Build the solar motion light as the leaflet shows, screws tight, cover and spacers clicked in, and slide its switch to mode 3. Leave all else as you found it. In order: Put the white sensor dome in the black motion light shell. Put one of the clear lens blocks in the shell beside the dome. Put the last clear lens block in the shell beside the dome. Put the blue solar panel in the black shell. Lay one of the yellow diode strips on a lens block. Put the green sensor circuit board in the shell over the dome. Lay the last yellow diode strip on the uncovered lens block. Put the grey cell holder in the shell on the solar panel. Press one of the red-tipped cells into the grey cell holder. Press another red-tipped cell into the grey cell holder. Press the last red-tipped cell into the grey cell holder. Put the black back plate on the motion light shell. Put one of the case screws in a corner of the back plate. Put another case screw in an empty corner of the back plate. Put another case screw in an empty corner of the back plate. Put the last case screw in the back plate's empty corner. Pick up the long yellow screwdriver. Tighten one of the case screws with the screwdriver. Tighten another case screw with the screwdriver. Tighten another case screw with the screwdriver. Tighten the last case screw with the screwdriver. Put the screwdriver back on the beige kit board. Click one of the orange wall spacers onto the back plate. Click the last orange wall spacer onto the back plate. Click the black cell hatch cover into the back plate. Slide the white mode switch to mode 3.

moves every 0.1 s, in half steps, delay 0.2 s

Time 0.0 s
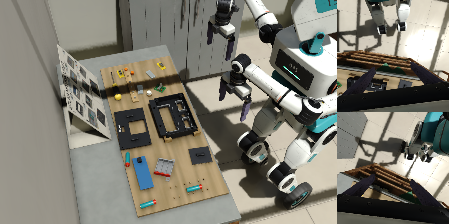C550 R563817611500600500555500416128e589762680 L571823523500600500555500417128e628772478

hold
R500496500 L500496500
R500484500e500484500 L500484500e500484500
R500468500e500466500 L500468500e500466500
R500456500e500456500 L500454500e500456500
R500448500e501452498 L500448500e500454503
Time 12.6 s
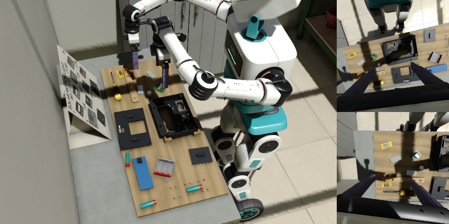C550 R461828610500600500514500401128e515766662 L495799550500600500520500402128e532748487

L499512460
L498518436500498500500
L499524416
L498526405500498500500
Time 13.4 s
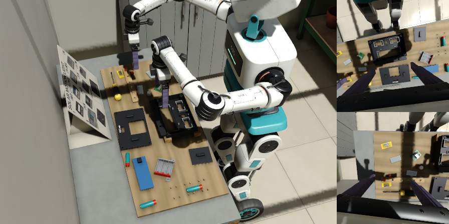C550 R461828610500600500514500401128e515766662 L495805526499600500522500402128e538753465

R507518472500500500460 L499526401500498500500e545512439
R513530453500500500460 L499528401500498500500
R519544433 L499528401500498500500
R521556421 L497528399498498499500
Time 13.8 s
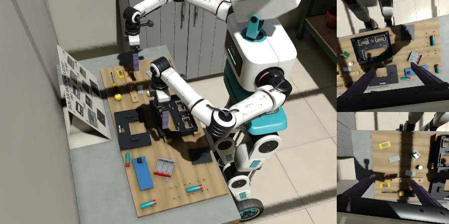C550 R462830607500600500514500401128e514767661 L495812503500600500523500403128e547758451

R519566423500500500460 L497526399498496499500
R518570434500500500480 L499528401
R514560455 L497528399499498502500
R508542475 L498530402499498502500
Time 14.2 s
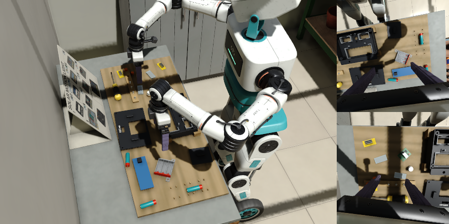C550 R466842591500600500514500401088e510771652 L494818481500600501525500403128e557762441

R503522490 L498534405
L498538411498498499500
L498536431
R499500502 L498532455499498502500
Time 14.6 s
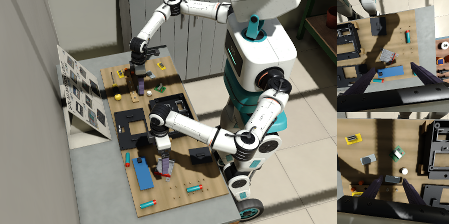C550 R469852584500600500514500401072e508776647 L494825459500600501526501403128e565766435

L501520477
R500500500 L499510492
hold
hold
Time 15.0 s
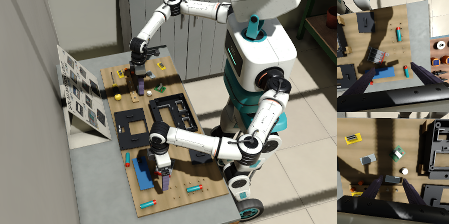C550 R469852584500600500514500401072e508776648 L494832448500600500527500404128e568769433

hold
R500500500
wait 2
R500502500
R500508500
R499514502
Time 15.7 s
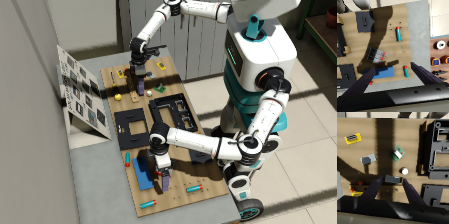C550 R469852584500600500514500401072e508776648 L494832447500600500527500404128e568769433

R499516502500498500500
R500516500
R501512498
R500508500
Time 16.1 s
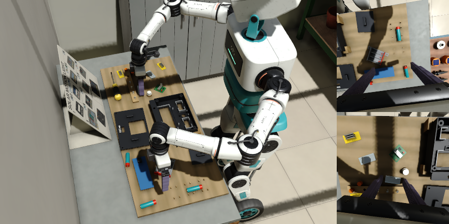C550 R468855584500600500515500401072e508777647 L494832448500600500527500404128e568769433

hold
hold
R500500500500500500460
R500500500500500500460
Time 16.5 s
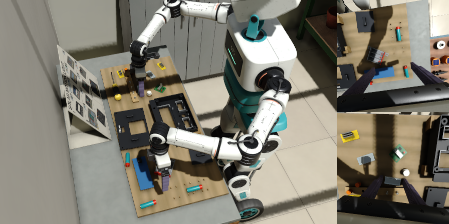C550 R468857584500600500515500401072e508778647 L494832448500600500527500404128e568769433

R500500500500500500460
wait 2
R498498499500500500460
R498498499500500500490
R500500500500500500490
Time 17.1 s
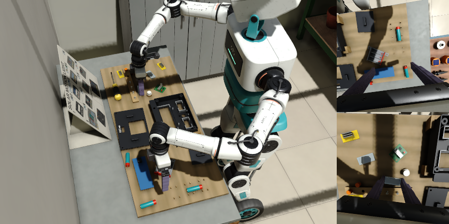C550 R468857584500600500515500401055e508778647 L494832448500600500527500404128e568769433

R500500500500500500490
hold
R500500500
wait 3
R502498501
R502494504
R505494512
R509496520
R511500525
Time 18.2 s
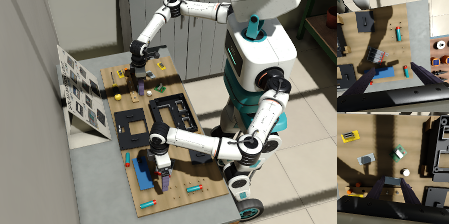C550 R468856585500600500515500401055e508778648 L494832448500600500527500404128e568769433

R511502525
R509504518
R505504509
R502504504
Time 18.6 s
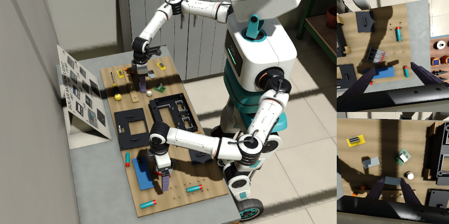C550 R470856589500600500515500401055e510778653 L494832448500600500527500404128e568769433

hold
hold
hold
R498500499500500500510
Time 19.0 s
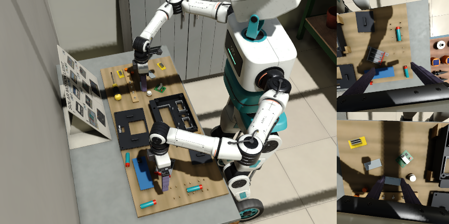C550 R471857591500600500515500401055e511778654 L494832448500600500527500404128e568769433

hold
hold
hold
hold
hold
